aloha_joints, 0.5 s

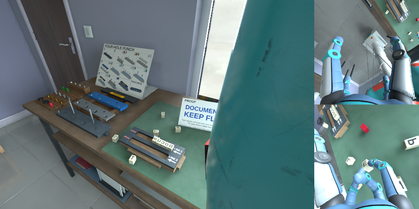R joints -48 67 -53 104 -93 -44 -40, 6 -430 59, 67 3 -74, -74 -5 -67, 73, tips 0 -104 100, 13 0 124, 0 -17 79, -13 0 124. L joints 103 16 -68 88 -77 95 4, 347 -67 477, 0 0 -100, 0 -100 0, 126, tips 0 73 123, 73 0 123, 0 -73 123, -73 0 123. Torso joints 649. Base. Head -60 32. Camera 120 -78 465, 42 -73 -53, -87 -50 0
[1.804, 0.287, -1.181, 1.544, -1.352, 1.654, 0.074, 1.00, 0.000, 0.073, 0.123, 0.073, 0.000, 0.123, 0.000, -0.073, 0.123, -0.073, 0.000, 0.123, -0.830, 1.172, -0.928, 1.820, -1.615, -0.763, -0.699, 0.58, 0.000, -0.104, 0.100, 0.013, 0.000, 0.124, 0.000, -0.017, 0.079, -0.013, 0.000, 0.124, 0.649, 0.000, 0.000, 0.000, -1.048, 0.560]

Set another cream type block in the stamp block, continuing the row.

[1.805, 0.287, -1.181, 1.545, -1.353, 1.654, 0.074, 1.00, 0.000, 0.073, 0.123, 0.073, 0.000, 0.123, 0.000, -0.073, 0.123, -0.073, 0.000, 0.123, -0.807, 0.975, -0.911, 1.651, -1.748, -1.007, -0.534, 0.58, 0.000, -0.104, 0.101, 0.005, 0.000, 0.121, 0.000, -0.017, 0.080, -0.005, 0.000, 0.121, 0.649, 0.000, 0.000, 0.000, -1.047, 0.560]
